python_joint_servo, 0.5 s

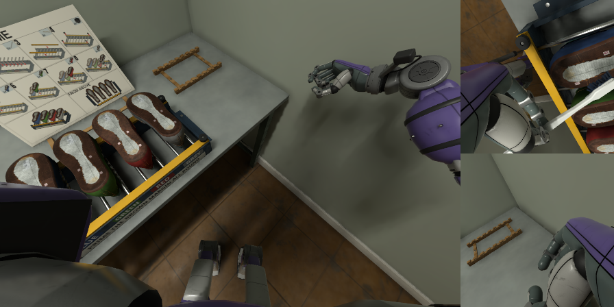R joints 53 50 -27 90 98 -53 20, 544 -181 192, -13 81 -57, 99 12 -5, 13, tips 17 27 107, 17 67 108, 6 44 74, -10 40 66. L joints -55 27 80 118 121 -96 128, 123 415 225, 75 -60 -26, 48 22 85, 0, tips 16 -38 124, 22 -52 125, 3 -52 124, -12 -51 121. Torso joints 467. Base. Head 6 63. Camera 132 7 535, 45 5 -89, 10 -100 0
right.servo_j([0.923, 0.870, -0.477, 1.567, 1.715, -0.929, 0.350])
right.gripper.move(0.013)
right.move_thumb(0.017, 0.027, 0.107)
right.move_index(0.017, 0.067, 0.108)
right.move_middle(0.006, 0.044, 0.074)
right.move_ring(-0.010, 0.040, 0.066)
left.servo_j([-0.959, 0.472, 1.390, 2.064, 2.116, -1.678, 2.226])
left.gripper.move(0.000)
left.move_thumb(0.016, -0.038, 0.124)
left.move_index(0.022, -0.052, 0.125)
left.move_middle(0.003, -0.052, 0.124)
left.move_ring(-0.012, -0.051, 0.121)
torso.move(0.467)
base.move(0.000, 0.000, 0.000)
head.move(0.100, 1.099)

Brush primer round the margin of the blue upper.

right.servo_j([0.922, 0.870, -0.477, 1.567, 1.716, -0.929, 0.349])
left.servo_j([-0.883, 0.810, 1.327, 1.670, 2.113, -1.684, 2.175])
left.move_thumb(0.019, -0.072, 0.105)
left.move_index(0.019, -0.030, 0.113)
left.move_middle(0.005, -0.043, 0.120)
left.move_ring(-0.012, -0.048, 0.120)
head.move(0.100, 1.098)
